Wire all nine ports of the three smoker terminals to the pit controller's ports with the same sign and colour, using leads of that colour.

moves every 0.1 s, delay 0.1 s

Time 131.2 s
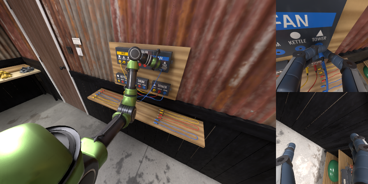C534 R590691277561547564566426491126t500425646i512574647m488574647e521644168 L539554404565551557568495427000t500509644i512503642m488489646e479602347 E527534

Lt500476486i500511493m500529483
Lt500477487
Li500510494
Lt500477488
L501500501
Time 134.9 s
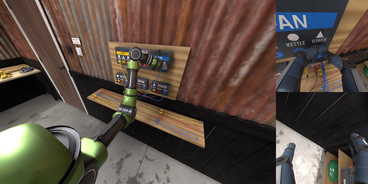C535 R590691276561547564567426491126t500425646i512574647m488574647e520644167 L540554405565550557568495427000t500506643i512505641m488488647e479602346 E527534

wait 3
Lm500533481
hold
Lt500478488i500510494m500527486
Lt500491496i500504498m500511496
L498499496t500501500i500499500m500499500
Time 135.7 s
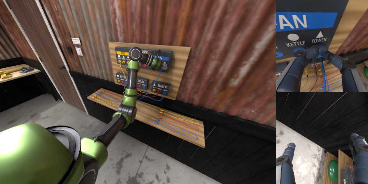C535 R590691276561547564567426491126t500425646i512574647m488574647e520644167 L540554405565550557568495427000t500507643i512505641m488487647e479602346 E527534

L498499495t500502500i500498500m500498500
L497498495t500502499i500498499m500498499
L492494490t500502499i500497500m500497499
L486490483t500501499
L480487471499498499500i500497501
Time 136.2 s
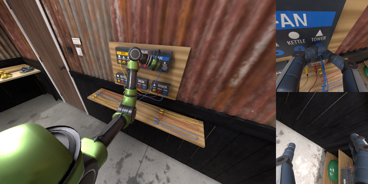C534 R590691276561547564567426491126t500425646i512574647m488574647e520644167 L539553403565550557568495426000t500510643i512502640m488483647e478602346 E527534

L479487461499496499500t500502501i500491503m500501500
L493496454497490498500t500504502i500487505m500502500
L511507451496484497500t500505502i500487505
L527516450494480495500t500504502i500490503
L533519450494478494500t500503501i500494502
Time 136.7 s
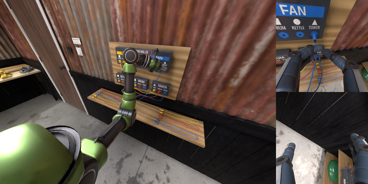C534 R590691276561547564566426491126t500425646i512574647m488574647e521644167 L535551388560551562574492434009t500513644i512491644m488484647e480607343 E527534

L534520450494478494500
L533520450494478494500i500498501
L533520450494478494500
L532520451494477495500
L532520451494477495500
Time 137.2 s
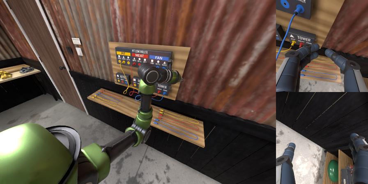C534 R590691277561547564567426491126t500425646i512574647m488574647e520644167 L550561366541553575591479465014t500516645i512485647m488484647e505621318 E527534

L532520452494477494500
L531521452494477494500
L530523454495477495500
L525528458496477499500
L518534463497477503500
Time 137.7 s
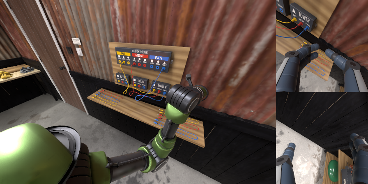C534 R590691277561547564567426491126t500425646i512574647m488574647e520644168 L563571346519558580595470500014t500516645i512485647m488484647e518628290 E527534

L507540472498479509500
L497544482500481513500
L488546492500484517500
L483547497501486519500
L481547500500487521500
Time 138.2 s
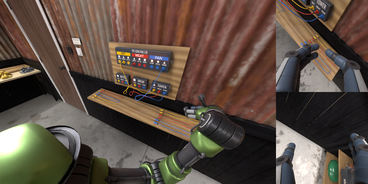C534 R590691277561547564567426491126t500425646i512574647m488574647e520645168 L564589337486559580595485528014t500516645i512485647m488484647e515635278 E527534

L481548501501488521500
L481547502501488521500
L480548502501488520500
L480547502500487520500
L480548501500487520500
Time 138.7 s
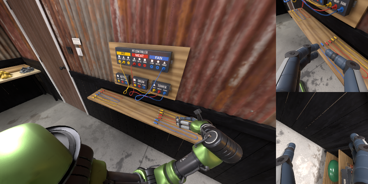C534 R590691277561547564567426491126t500425646i512574647m488574647e520645168 L556609337455548575588514545014t500516645i512485647m488484647e506643275 E527534

L481548502500487520500
L481549503501487520500
L481551510500486517500
L481552518498484513500
L484547532496484503500
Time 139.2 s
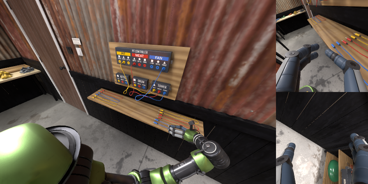C534 R590691277561547564567426491126t500425646i512574647m488574647e520644168 L547631339429531563570537561014t500516645i512485647m488484647e500647276 E527534

L488538544494484494500
L492528550494486487500
L495521548494488484500
L497515539496491485500
L498510529497494488500
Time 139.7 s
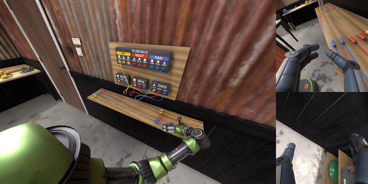C534 R590691277561547564567426491126t500425646i512574647m488574647e520644168 L543646357421543543559536572014t500516645i512485647m488484647e503643287 E527534

L499506518498497493500
hold
L499500502
hold
hold
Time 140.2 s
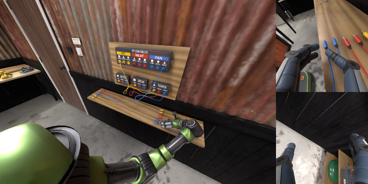C534 R590691277561547564567426491126t500425646i512574647m488574647e520644168 L543648363423551539559533574014t500516645i512485647m488484647e503641290 E527534

L493503505t500499500i500501500m500502500
L487507510t500494498i500506498m500506498
L480511517501499499500t500498499i500503499m500502499
L478513519t500492497i500507498m500506498
L481515516t500502501i500497501m500498501
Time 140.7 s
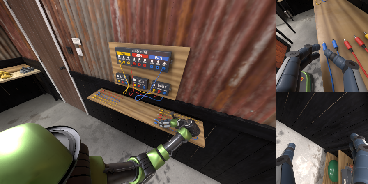C534 R590691277561547564567426491126t500425646i512574647m488574647e520644168 L539651367423551539559532574008t500513644i512489646m488488645e499643291 E527534

L486515510t500503502i500497501
L493511505
L496507501500501500500
L498503497500503500500
L497501493501505501500
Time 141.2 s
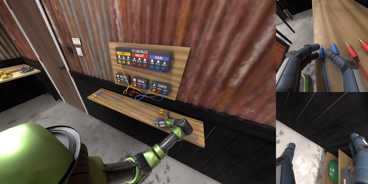C534 R590691277561547564567426491126t500425646i512574647m488574647e520644168 L534656371423551539559532575011t500514645i512487646m488486646e497645291 E527534

L496500490502507501500
L494500489504508501500t500501500
L495500490506506499500
L496501493507504497500
L497501495508501496500
